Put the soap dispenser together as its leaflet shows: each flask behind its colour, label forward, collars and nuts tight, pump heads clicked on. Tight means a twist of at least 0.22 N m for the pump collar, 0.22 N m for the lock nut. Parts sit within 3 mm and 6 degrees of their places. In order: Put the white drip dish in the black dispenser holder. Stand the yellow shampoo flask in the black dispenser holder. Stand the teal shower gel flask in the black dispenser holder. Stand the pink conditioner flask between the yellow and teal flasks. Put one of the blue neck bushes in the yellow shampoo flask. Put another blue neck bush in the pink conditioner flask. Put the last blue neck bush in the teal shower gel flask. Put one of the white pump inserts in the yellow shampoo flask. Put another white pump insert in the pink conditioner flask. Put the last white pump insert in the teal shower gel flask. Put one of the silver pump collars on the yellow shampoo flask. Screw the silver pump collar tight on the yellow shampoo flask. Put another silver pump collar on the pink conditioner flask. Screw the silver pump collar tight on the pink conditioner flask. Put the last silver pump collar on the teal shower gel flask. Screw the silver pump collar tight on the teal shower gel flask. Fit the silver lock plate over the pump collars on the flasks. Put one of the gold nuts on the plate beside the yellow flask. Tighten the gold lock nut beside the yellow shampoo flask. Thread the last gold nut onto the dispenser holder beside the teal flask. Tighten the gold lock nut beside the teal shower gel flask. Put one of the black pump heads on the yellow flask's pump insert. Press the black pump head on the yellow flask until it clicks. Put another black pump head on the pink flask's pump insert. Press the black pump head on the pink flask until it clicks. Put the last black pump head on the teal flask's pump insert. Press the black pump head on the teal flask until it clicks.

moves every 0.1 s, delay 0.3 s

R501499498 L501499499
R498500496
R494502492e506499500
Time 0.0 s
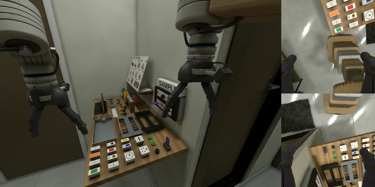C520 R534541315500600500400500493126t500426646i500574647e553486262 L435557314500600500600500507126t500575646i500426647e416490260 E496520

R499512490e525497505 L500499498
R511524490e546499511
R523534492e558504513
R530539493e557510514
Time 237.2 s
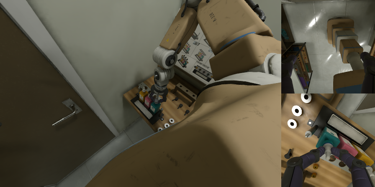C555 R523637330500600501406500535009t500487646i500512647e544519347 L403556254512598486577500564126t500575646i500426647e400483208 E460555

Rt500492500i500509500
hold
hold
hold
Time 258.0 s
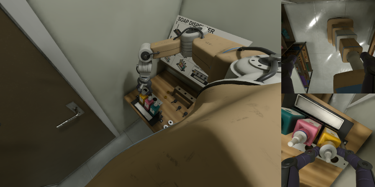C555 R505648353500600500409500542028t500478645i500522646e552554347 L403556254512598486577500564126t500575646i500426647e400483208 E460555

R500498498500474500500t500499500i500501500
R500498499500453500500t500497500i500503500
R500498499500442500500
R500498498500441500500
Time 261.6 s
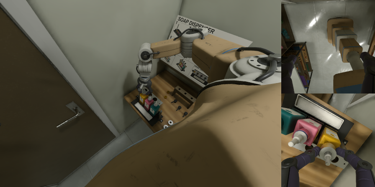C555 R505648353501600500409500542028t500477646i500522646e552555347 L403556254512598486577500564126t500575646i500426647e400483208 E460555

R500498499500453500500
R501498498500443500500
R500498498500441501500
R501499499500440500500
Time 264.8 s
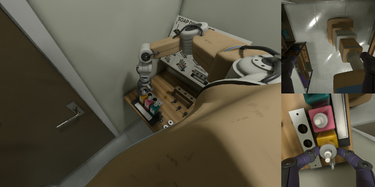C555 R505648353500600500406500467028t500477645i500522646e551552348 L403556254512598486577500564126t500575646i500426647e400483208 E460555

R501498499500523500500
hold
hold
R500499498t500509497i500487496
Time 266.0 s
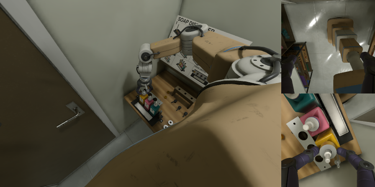C555 R505648352500600500404500473034t500474646i500525646e551553348 L403556254512598486577500564126t500575646i500426647e400483208 E460555

R500498498500441500500
R500498498500441500500
R500498498500444500500
R500498499500466500500
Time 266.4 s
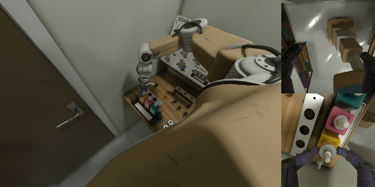C555 R505648352500600500461500408036t500474646i500526646e550549348 L403556254512598486577500564126t500575646i500426647e400483208 E460555

R500498499500488501500
Ri500501500
hold
Rt500504500i500496500
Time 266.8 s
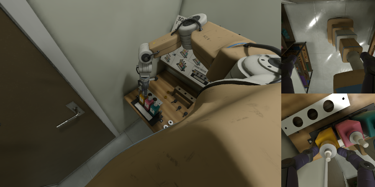C555 R504648352500600500524500403036t500473646i500526646e548546349 L403556254512598486577500564126t500575646i500426647e400483208 E460555

hold
hold
Rt500499500i500499500
Rt500503499i500494498
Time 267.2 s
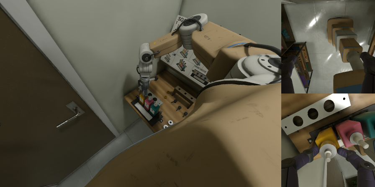C555 R504648352499600500524500403032t500476646i500524646e549546349 L403556254512598486577500564126t500575646i500426647e400483208 E460555

Rt500508497i500488496
R500499499501504500500t500513496i500483494
R501499499501525499500i500484495
R501498499500547499500
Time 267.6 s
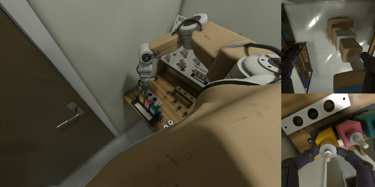C555 R505648352499600500524500403031t500476646i500523646e549546349 L403556254512598486577500564126t500575646i500426647e400483208 E460555

R501498499500557500500
R501499498500559500500e500506499
R501499498500559500500
R500499499500559500500
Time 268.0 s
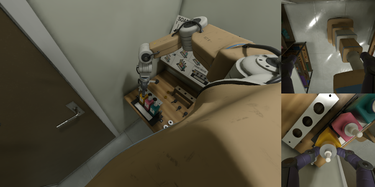C555 R505648353500600500477500403028t500478645i500522646e549548348 L403556254512598486577500564126t500575646i500426647e400483208 E460555

R500499499500561500500
R500499498500561500500
R501499498500559500500
R500498498500555500500e499505499
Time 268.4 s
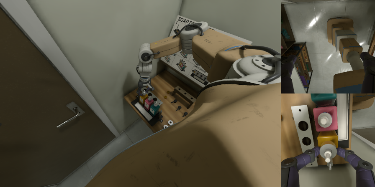C555 R505649353500600500410500457028t500478645i500522646e551551348 L403556254512598486577500564126t500575646i500426647e400483208 E460555

R500498499500535500500
R500499499500513500500
hold
R500498498
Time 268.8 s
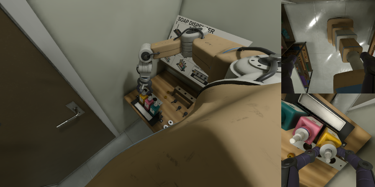C555 R505648352500600500407500537028t500478645i500522646e552555347 L403556254512598486577500564126t500575646i500426647e400483208 E460555

R500498498500499500500t500508498i500488497
Rt500503499i500496499
R500498498500494500500t500499500i500501500
R500498498500473500500t500498500i500502500
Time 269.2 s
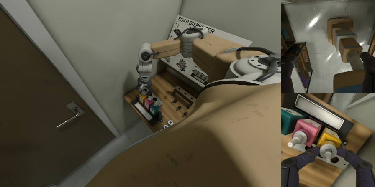C555 R505648353500600500409500541028t500478645i500522646e552555347 L403556254512598486577500564126t500575646i500426647e400483208 E460555

R500499498500453500500
R500499499500443500500
R500498498500441500500e493490502
R500498498500441500500
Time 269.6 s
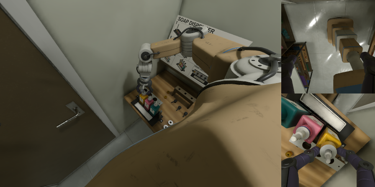C555 R505649352500600500400500504033t500475645i500525646e551554347 L403556254512598486577500564126t500575646i500426647e400483208 E460555

R500498499500441500500
R500498499500441501500
R500498498500440501500
R501498498501440500500
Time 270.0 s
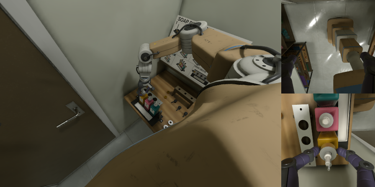C555 R505649352501600499425500434033t500475645i500525646e550551348 L403556254512598486577500564126t500575646i500426647e400483208 E460555

R501498498501445500500e493490501
R500498498500466500500
R500498499500487500500
R500499499
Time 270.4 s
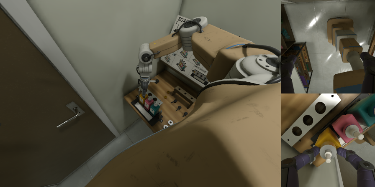C555 R505648352500600500504500400033t500475645i500525646e549548348 L403556254512598486577500564126t500575646i500426647e400483208 E460555

hold
hold
hold
Rt500503501i500496501
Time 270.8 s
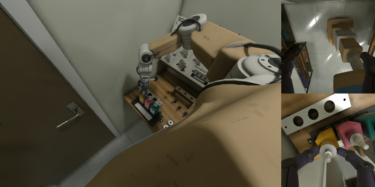C555 R505649352500600500525500403033t500475645i500525646e548546349 L403556254512598486577500564126t500575646i500426647e400483208 E460555

hold
Rt500504500
Rt500502499i500497499
Rt500507497i500490496
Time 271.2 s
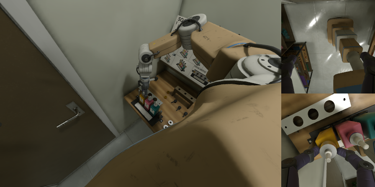C555 R505649352500600500525500403031t500476646i500524647e548546349 L403556254512598486577500564126t500575646i500426647e400483208 E460555

Rt500511496i500483494
R501498499500511500500t500512496i500482494
R501498499500531500500t500512496
R501498499500545500500
